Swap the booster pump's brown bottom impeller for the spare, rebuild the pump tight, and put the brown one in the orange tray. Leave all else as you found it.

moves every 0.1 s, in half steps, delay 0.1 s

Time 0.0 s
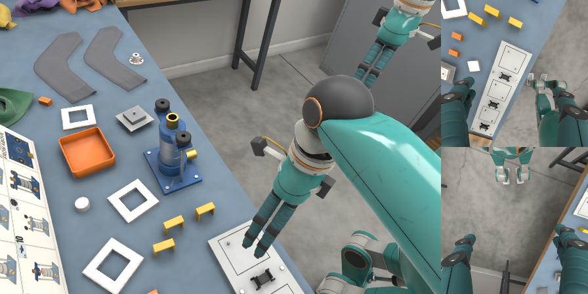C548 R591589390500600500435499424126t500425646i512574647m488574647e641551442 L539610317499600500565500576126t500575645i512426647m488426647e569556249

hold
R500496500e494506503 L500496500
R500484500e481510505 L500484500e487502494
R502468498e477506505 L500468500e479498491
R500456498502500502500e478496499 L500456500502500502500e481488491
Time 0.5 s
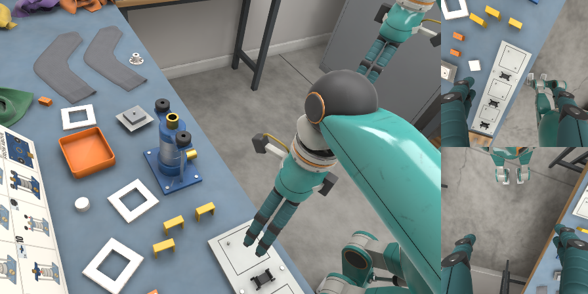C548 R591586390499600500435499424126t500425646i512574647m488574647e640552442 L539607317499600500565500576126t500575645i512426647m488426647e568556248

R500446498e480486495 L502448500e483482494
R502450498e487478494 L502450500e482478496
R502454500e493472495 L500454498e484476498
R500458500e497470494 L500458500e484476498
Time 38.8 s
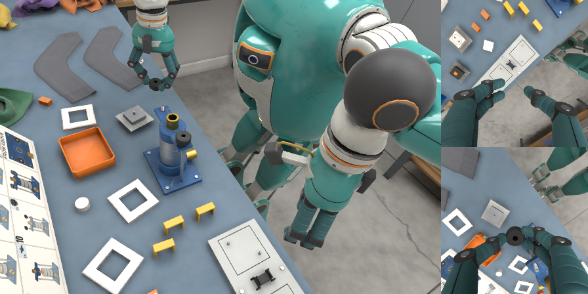C548 R475617404500600500598500479022t500480644i512518646m488518646e445556473 L542596308500600500533500595030t500524645i512476647m488476647e611566304

R485550548500536500500
R485548548502536500500
R483548548500536500500
R483550548500536500500
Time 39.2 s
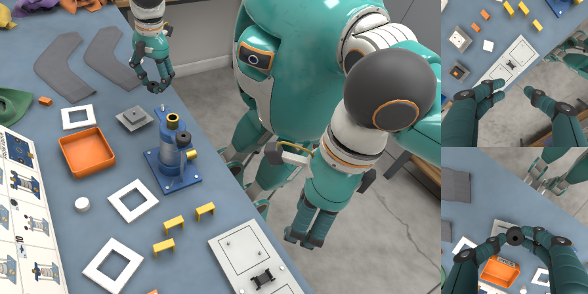C548 R471628415500600500589500454022t500480644i512518646m488518646e444561484 L542596308500600500533500595030t500524645i512476647m488476647e611566304

R485550548500536500500
R485548546500534500500
R486546542500534500500
R487544537500536500500e507514537
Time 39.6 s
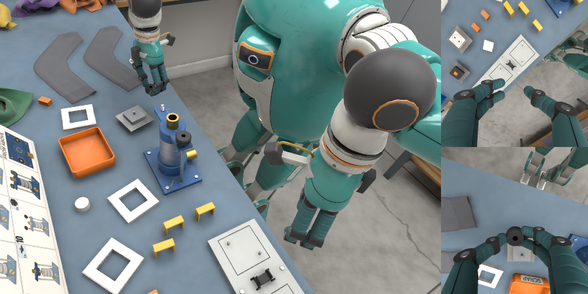C548 R468639426500600500573500432022t500480644i512518646m488518646e444566496 L542596308500600500533500595030t500524645i512476647m488476647e611566304

R490540529500536500500
R493534521500532500500
R496530514500522500500
R497522506500510500500t500524489i500480492m500481492
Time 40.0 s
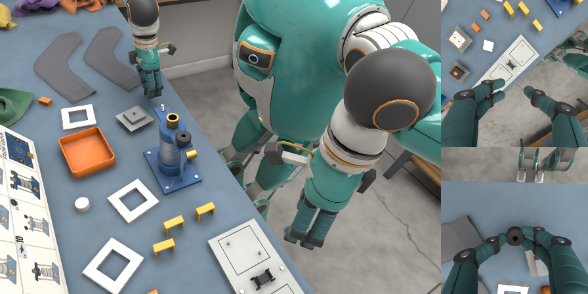C548 R465648433500600500552500415022t500480644i512518646m488518646e446570502 L542596308500600500533500595030t500524645i512476647m488476647e611566304

R500514502500504500500t500508497i500493498m500493498
R500508500t500499500i500501500m500501500
Rt500498500i500502500m500502500
Rt500498500i500503500m500503500
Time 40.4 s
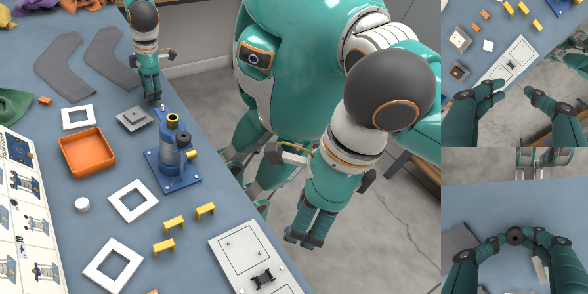C548 R465651434500600500548500412024t500478645i512519646m488519646e446572503 L542596308500600500533500595030t500524645i512476647m488476647e611566304

hold
Rt500499500
hold
R500496500i500502500m500502500
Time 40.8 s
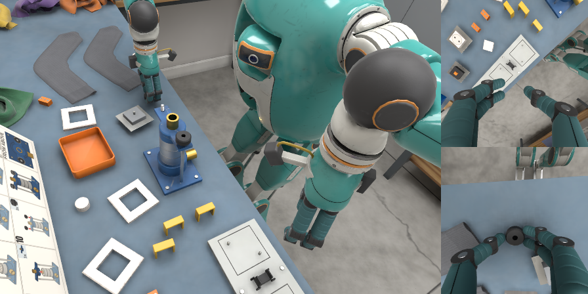C548 R465651434500600500548500412029t500476645i512522646m488522646e446572503 L542596308500600500533500595030t500524645i512476647m488476647e611566304

R500482500t500499500
R500466498t500496500i500505500m500505500
R503448494500506500500i500505500
R506436487500516500500t500496500m500504500
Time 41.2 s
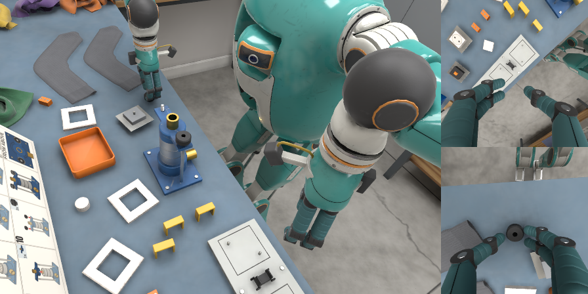C548 R465647433500600500548500412032t500475645i512524646m488524646e446570503 L542596308500600500533500595030t500524645i512476647m488476647e611566304

R512428471502526500500t500498500
R519428454502532500500t500499501
R522434441500536500500e493466436
R527440435500538500500e494466428
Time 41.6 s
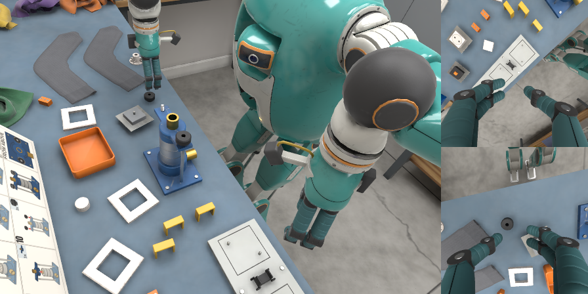C548 R468632427500600500532500405040t500471645i512528646m488528646e445563498 L542596308500600500533500595030t500524645i512476647m488476647e611566304

R530446431500536500500e499472423
R530450428500536500500e503476420
R531454424500536500500e508474416
R531460424500536500500
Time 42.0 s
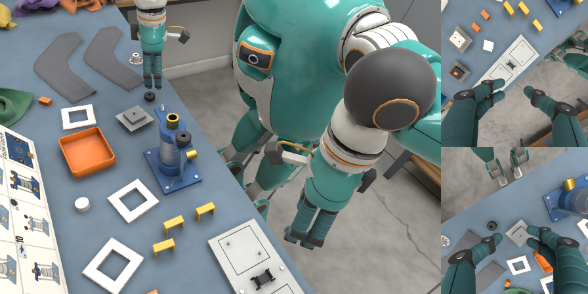C548 R474620412500600500504500400040t500471646i512528646m488528646e445556481 L542596308500600500533500595030t500524645i512476647m488476647e611566304

R531460422500536500500
R533460422500536500500
R533466422500536500500
R533468420498536500500
